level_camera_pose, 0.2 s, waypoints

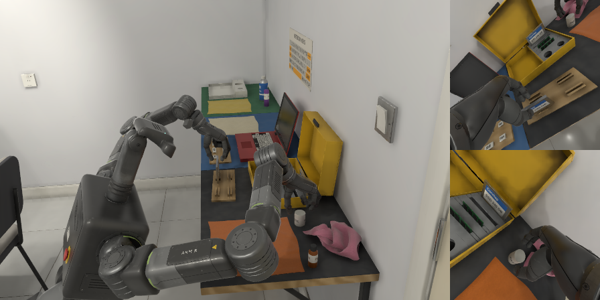R 194 654 989, 0 100 0, 95 0 32, 52, tips 15 13 124, 24 80 126, 6 80 125, -10 40 66, -21 39 60. L -63 618 1298, 0 100 0, -100 0 1, 24, tips 15 -28 125, 24 -66 125, 7 -67 126, -10 -40 66, -21 -39 60. Base. Camera 713, -2 41 91, 100 5 0
R548663497500600500595500532052t500500500i500500500m500500500r500500500l500500500 L484654575500600500400500501024t500500500i500500500m500500500r500500500l500500500 B500500500

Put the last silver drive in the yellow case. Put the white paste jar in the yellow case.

R548668497500600500595500532052 L484658575500600500400500501024
